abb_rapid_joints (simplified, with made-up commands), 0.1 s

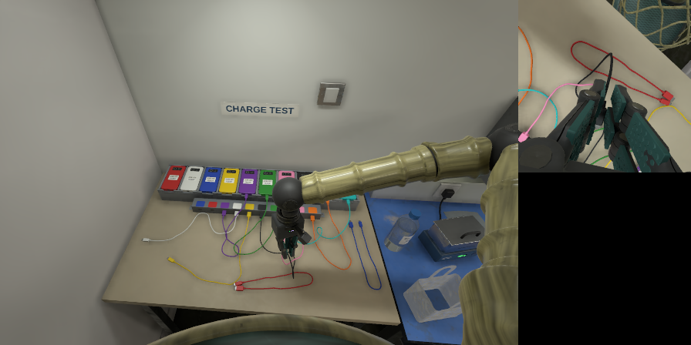R joints 88 52 67 130 -101 -74 72, 496 -175 958, -12 -1 -99, -12 99 0, 11. Torso joints 825. Base. Camera 130 -17 1676, 70 -14 -70, -19 -98 0
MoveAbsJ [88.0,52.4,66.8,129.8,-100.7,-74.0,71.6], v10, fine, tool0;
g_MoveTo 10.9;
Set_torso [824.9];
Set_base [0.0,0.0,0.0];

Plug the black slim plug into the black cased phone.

MoveAbsJ [89.1,58.1,66.7,128.3,-99.4,-73.7,72.3], v300, fine, tool0;
g_MoveTo 0.0;
Set_torso [823.3];
Set_base [0.1,0.0,0.0];
